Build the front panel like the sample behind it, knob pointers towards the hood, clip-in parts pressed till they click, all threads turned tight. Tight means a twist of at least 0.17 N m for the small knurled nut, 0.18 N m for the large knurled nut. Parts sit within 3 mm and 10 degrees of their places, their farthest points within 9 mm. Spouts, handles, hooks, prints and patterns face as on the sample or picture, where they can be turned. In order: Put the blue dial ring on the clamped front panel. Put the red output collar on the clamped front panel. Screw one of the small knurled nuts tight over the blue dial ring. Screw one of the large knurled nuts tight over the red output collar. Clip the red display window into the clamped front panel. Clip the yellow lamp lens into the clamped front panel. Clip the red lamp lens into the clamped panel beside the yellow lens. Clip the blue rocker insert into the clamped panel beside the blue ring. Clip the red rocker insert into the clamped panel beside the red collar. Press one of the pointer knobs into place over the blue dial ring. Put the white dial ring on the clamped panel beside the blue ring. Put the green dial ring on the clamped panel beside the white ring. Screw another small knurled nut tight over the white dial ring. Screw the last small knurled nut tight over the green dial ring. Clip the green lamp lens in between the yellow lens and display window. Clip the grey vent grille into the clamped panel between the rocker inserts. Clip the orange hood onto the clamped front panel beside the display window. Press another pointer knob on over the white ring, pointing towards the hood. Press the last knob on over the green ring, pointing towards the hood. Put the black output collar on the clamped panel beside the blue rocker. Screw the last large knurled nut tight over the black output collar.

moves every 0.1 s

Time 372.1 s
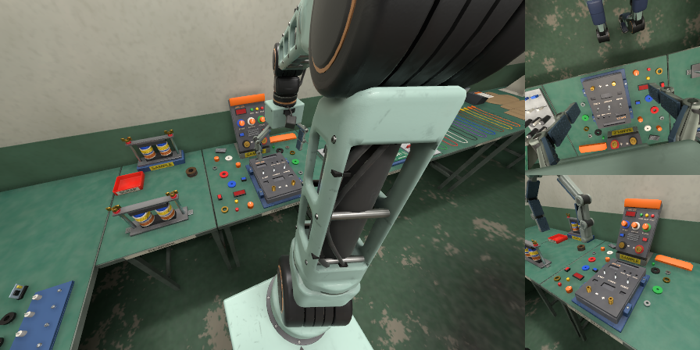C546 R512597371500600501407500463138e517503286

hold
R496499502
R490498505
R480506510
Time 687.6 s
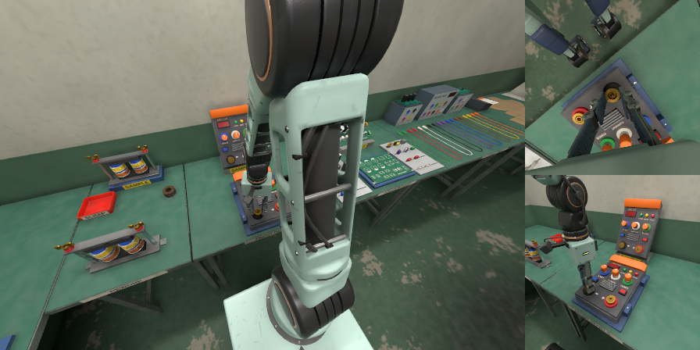C546 R492646347499600500401499515030e506506296

R501501501500554499500
R501501501500555499500
R502501501500555499500
R502501501499555498500
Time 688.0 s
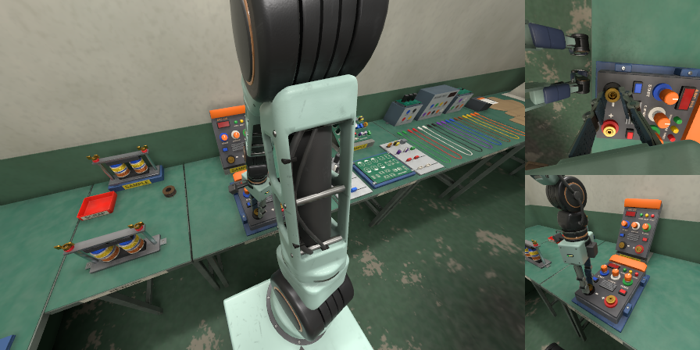C546 R492646347499600501445499584030e503506295

R502501501499554498500
R502501501500554499500
R502501501500555499500
R502501501500555499500
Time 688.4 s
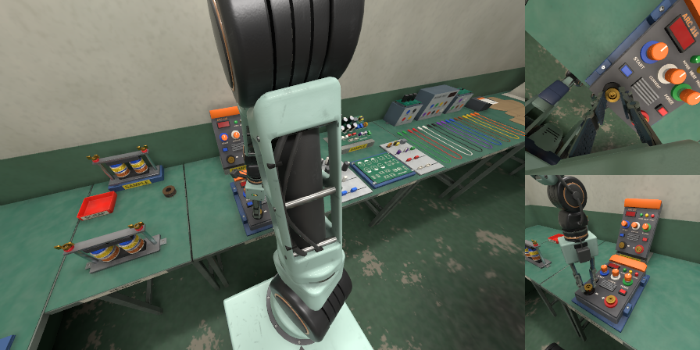C546 R492646347499600500524500597030e499506295

R502501501500555499500
R502501501500555499500e491502499
R502501501500554498500
R502501501500548499500
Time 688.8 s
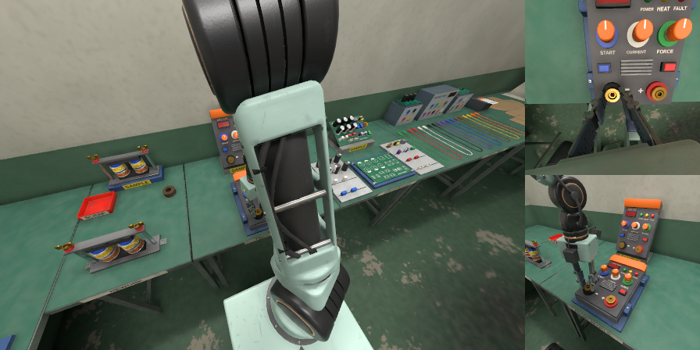C546 R492646346499600500583501556030e495507294

R502501501500541499500
R502500501500524499500
R502500501500508499500
hold
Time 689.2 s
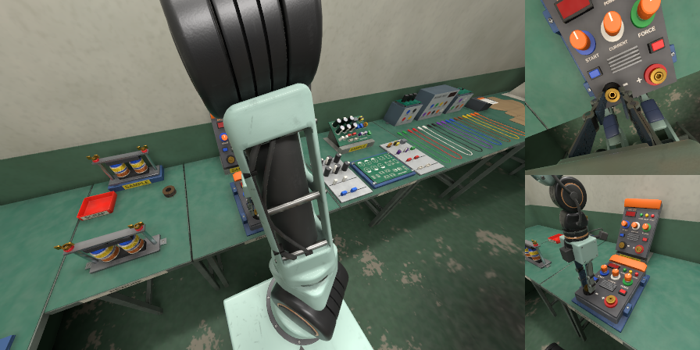C546 R492647346499600500598501520030e493508293

hold
R502501501500497499511
R502501501500493499500
R502500501500482499500
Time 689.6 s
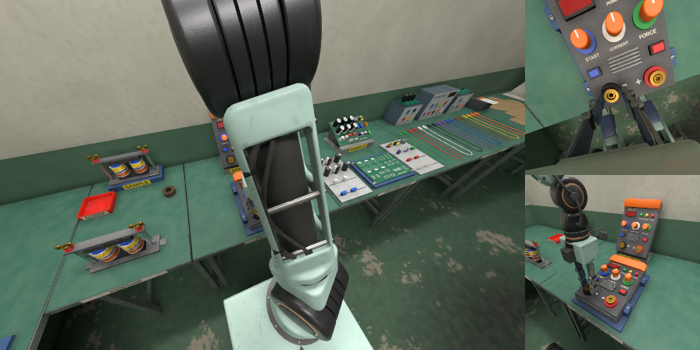C546 R492647347500600500596500528041e493508293

R500500500500470500500
R500500500500458500500
R499500500500450500500
R499500500500447500500
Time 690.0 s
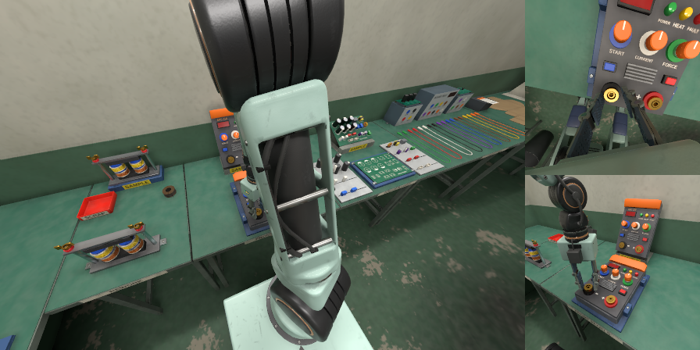C546 R492647347500600500558500582041e496507294

R500500500500445501500
R500500500499446501500
R500500500499445500500
R500500500500445501500
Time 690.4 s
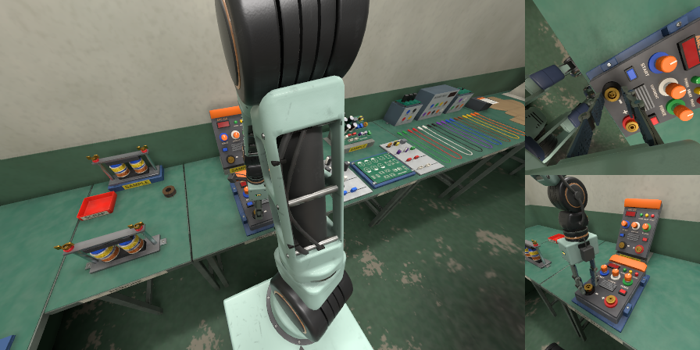C546 R492647347500600500479500598041e500507295

R500500500500445501500
R500500500500446501500
R499500500500446501500
R500500500499445500500
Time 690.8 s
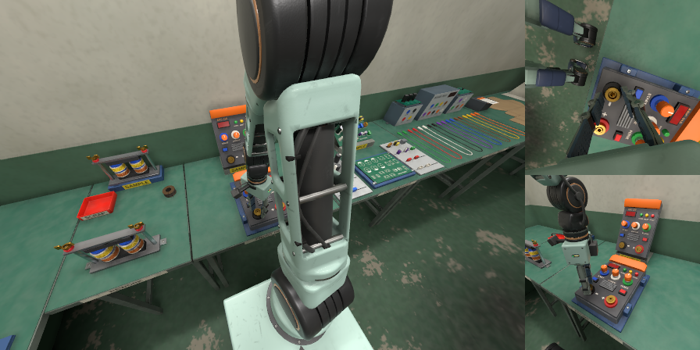C546 R492647347500600500413499550041e504506296

R500500500499446500500
R500500500500446501500
R500500500500446501500
R500500499500445500500
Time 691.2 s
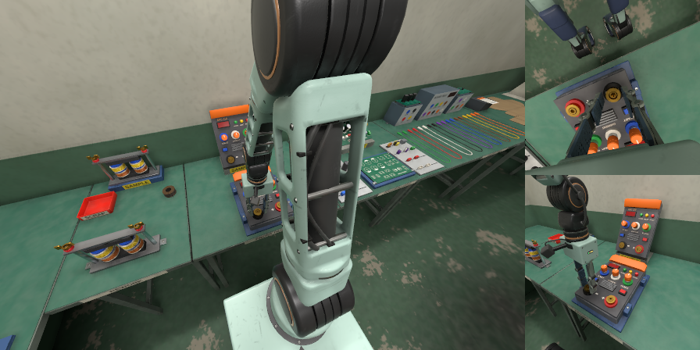C546 R492647347500600500405500469041e507506297

R500500500500446500500
R500500500500446501500
R500500500499445501500
R500500500499446500500
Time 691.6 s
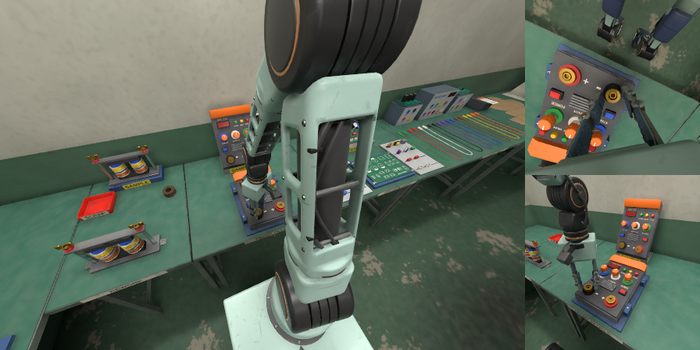C546 R492647347500600500459500409041e510506298

R500500500500447501500
R500500500500446501500
R500499500500446501500
R499500500500445501500
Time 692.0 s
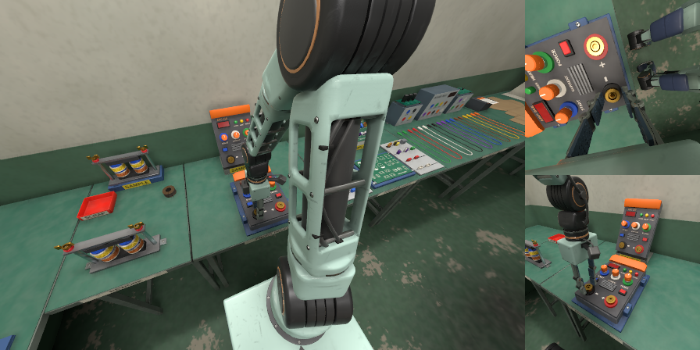C546 R492647347500600500530500404041e513506299

R500500500500446501500
R500500500500445501500
R500500500501447501500
R500500500501447500500
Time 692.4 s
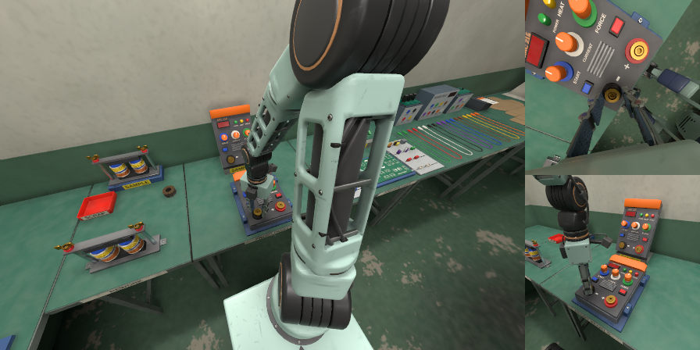C546 R492647347500600500594500466041e517506300

R500500500500447500500e504500502
R500500500500454501500
R500500500500465501500
R500500500500480500500
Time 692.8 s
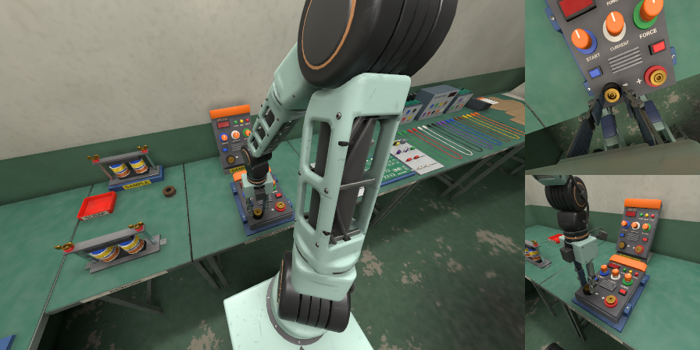C546 R492647347500600500596500527041e519507301

hold
hold
hold
R500500500500503500481
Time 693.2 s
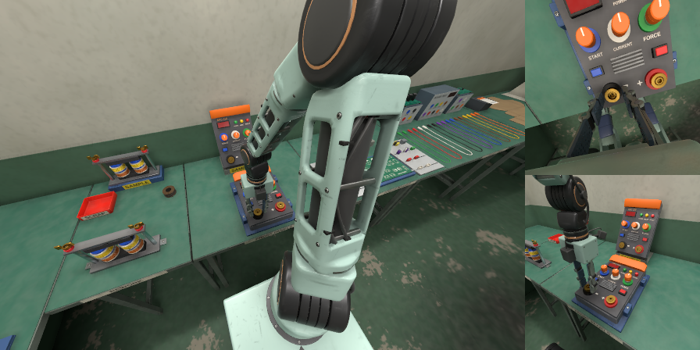C546 R492647347500600500596500529041e519507301

R500500500500507500500
R500500500500517500500
R500500500500529500500
R501500500500542500500
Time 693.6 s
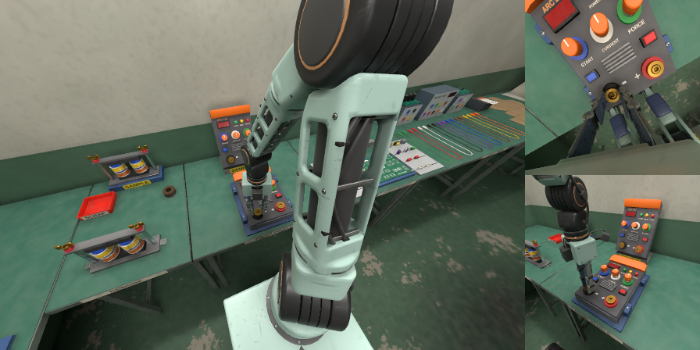C546 R492647347500600500600500496030e518507301

R501500500500551499500
R501500500500553499500
R501500500500554499500
R501500500499554499500
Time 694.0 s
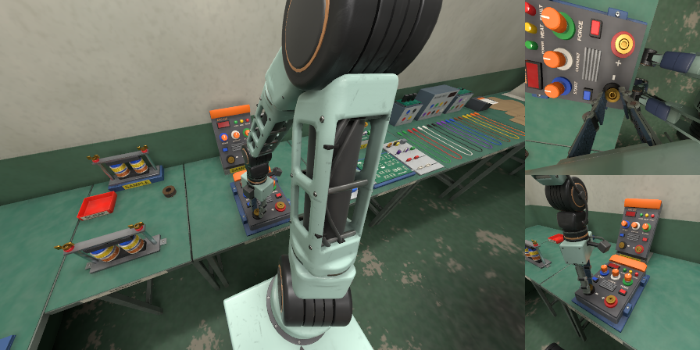C546 R492647347499600500565501424030e515506300

R501500500499555499500
R501500500499554499500
R501500500499554498500
R501500500499554498500
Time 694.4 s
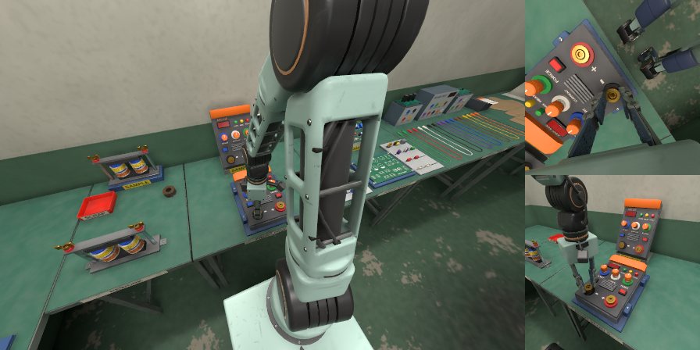C546 R492647347500600500488500401030e511506299

R501500500499555499500
R501500500500555499500
R501500500500553499500
R501500501499554499500
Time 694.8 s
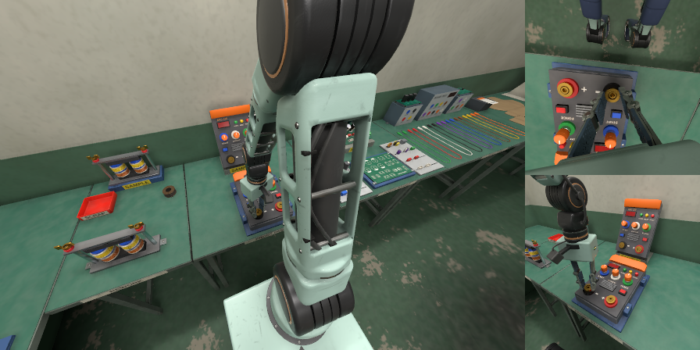C546 R492647347500600500419500441030e508506298

R501500501500555499500
R501500501500555499500
R501500501500554499500
R501500501500555499500
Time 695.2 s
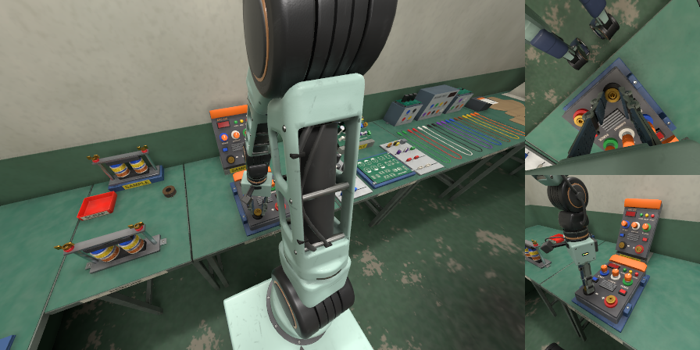C546 R492647347499600500402499521030e505506297

R502500501501555499500
R502500501500554498500
R502500501500554498500
R502500501500555498500
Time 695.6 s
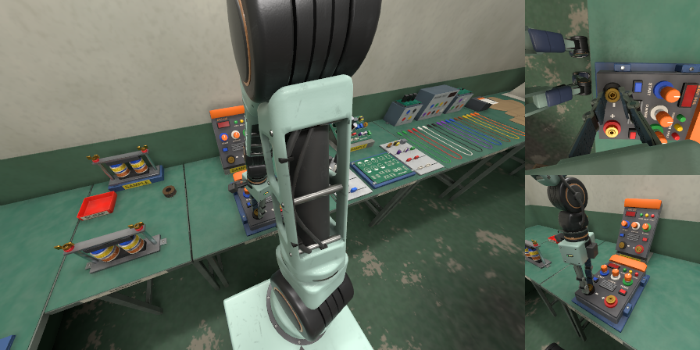C546 R492647347499600500449499586030e502506296

R502500501500555498500
R502500501500555499500
R502500501500554499500
R502500501500554498500
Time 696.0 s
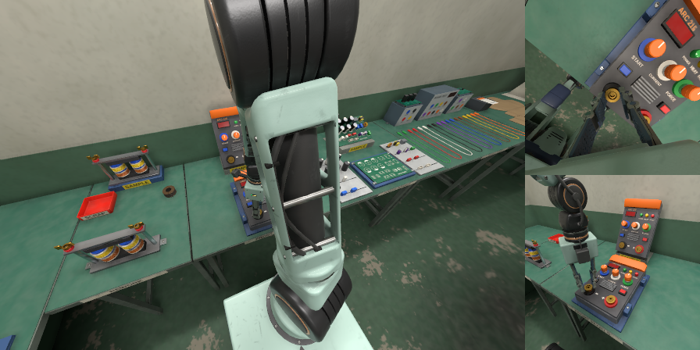C546 R492647347499600500530500595030e499507295

R502500501500554498500
R502500501500555499500
R502500501500552499500
R502500501500546498500
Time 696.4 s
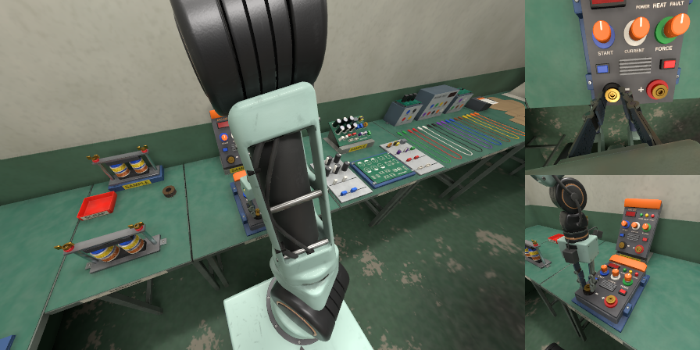C546 R492647347499600500585501552030e494508294

R502500501500535498500
R502500501500520499500
hold
R502500501501501499500
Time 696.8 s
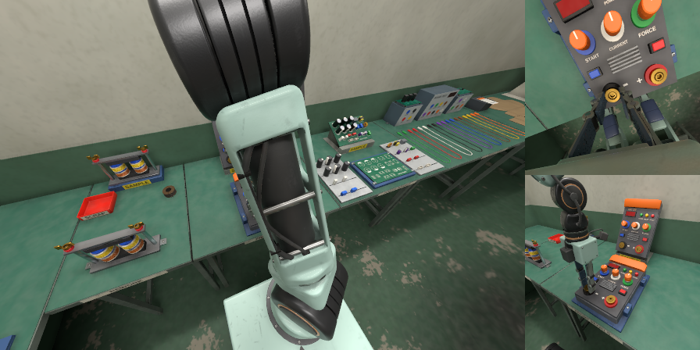C546 R492647346499600500598501520030e491508293

hold
hold
R502500501500497499511
R502500501500493499500
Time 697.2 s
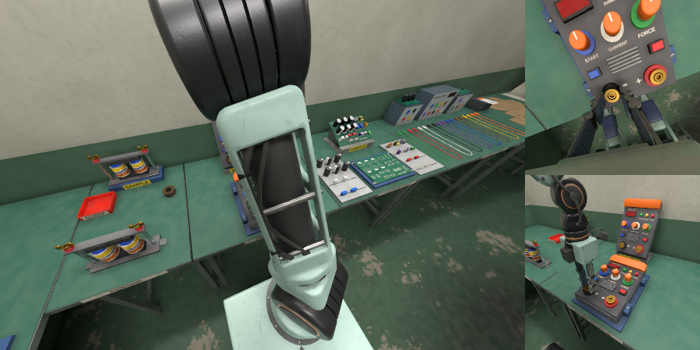C546 R492647347500600500597500522038e491508293

R501500500500482499500
R500500500500469500500
R500500500500458500500
R500500500500450501500
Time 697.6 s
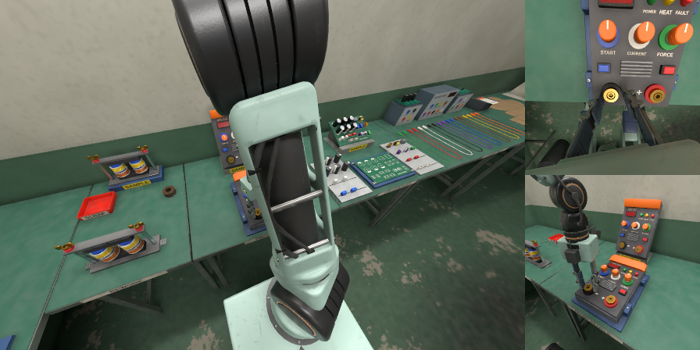C546 R492647347500600500573500568041e494507294

R499500499499447501500
R500500500500445500500
R500500500500445500500
R500500500499446501500
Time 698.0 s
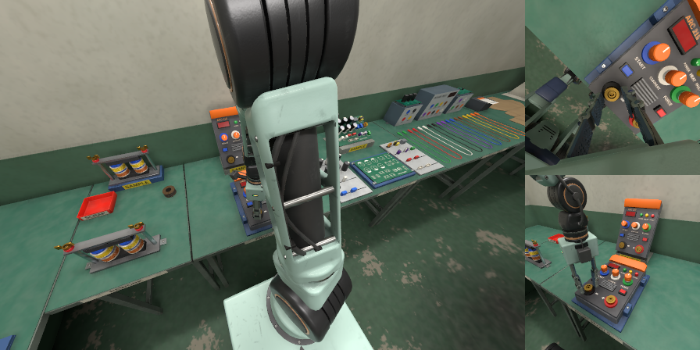C546 R492647347500600500499500600041e499507295

R500500500499446501500
R500500500500446501500
R499500499500446501500
R500500500500446500500
